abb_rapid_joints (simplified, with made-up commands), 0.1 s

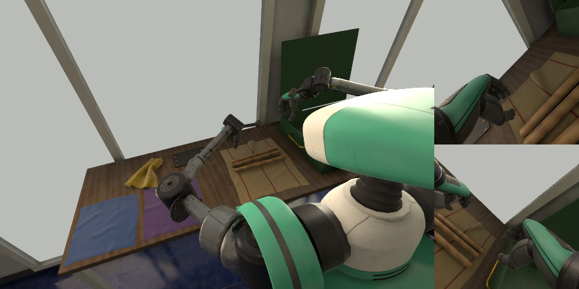R joints 108 52 -82 108 -108 75 -133, 556 -145 217, 4 1 -100, 98 19 4, 33, tips 15 23 124, 21 71 125, 4 71 125, -12 71 122, -27 73 110. L joints 82 34 -73 92 49 -69 46, 622 69 83, 6 -1 -100, -97 22 -6, 33, tips 15 -23 124, 21 -71 126, 4 -71 125, -12 -72 122, -28 -73 109. Torso joints 225. Base. Camera -90 318 700, 75 -17 -63, -29 -95 -8
T_ROB_R: MoveAbsJ [108.3,52.1,-82.3,107.7,-107.6,75.1,-133.2], v10, fine, tool0;
T_ROB_R: g_MoveTo 32.9;
T_ROB_R: Set_thumb [14.8,22.9,124.3];
T_ROB_R: Set_index [20.8,70.6,125.1];
T_ROB_R: Set_middle [3.7,71.0,125.2];
T_ROB_R: Set_ring [-12.4,71.0,121.9];
T_ROB_R: Set_little [-27.1,73.3,109.6];
T_ROB_L: MoveAbsJ [82.4,34.1,-72.5,92.5,48.8,-68.7,45.7], v10, fine, tool0;
T_ROB_L: g_MoveTo 32.7;
T_ROB_L: Set_thumb [14.6,-23.0,124.2];
T_ROB_L: Set_index [21.0,-70.5,125.6];
T_ROB_L: Set_middle [4.0,-70.9,125.2];
T_ROB_L: Set_ring [-12.4,-71.7,121.9];
T_ROB_L: Set_little [-27.8,-73.2,109.3];
Set_torso [224.7];
Set_base [0.0,0.0,0.0];

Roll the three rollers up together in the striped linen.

T_ROB_R: MoveAbsJ [104.8,47.8,-84.0,101.4,-110.3,70.3,-135.6], v300, fine, tool0;
T_ROB_R: g_MoveTo 33.2;
T_ROB_R: Set_thumb [14.6,23.1,124.4];
T_ROB_R: Set_index [20.6,70.3,125.6];
T_ROB_R: Set_middle [3.7,71.4,124.9];
T_ROB_R: Set_little [-27.0,73.2,109.6];
T_ROB_L: MoveAbsJ [82.6,32.5,-72.4,87.9,50.8,-67.3,41.7], v200, fine, tool0;
T_ROB_L: g_MoveTo 32.8;
T_ROB_L: Set_thumb [14.8,-22.6,124.9];
T_ROB_L: Set_index [21.0,-70.6,125.6];
T_ROB_L: Set_middle [4.1,-70.5,125.9];
T_ROB_L: Set_ring [-12.4,-71.7,121.8];
T_ROB_L: Set_little [-27.0,-73.8,109.3];
Set_base [0.0,0.1,0.0];
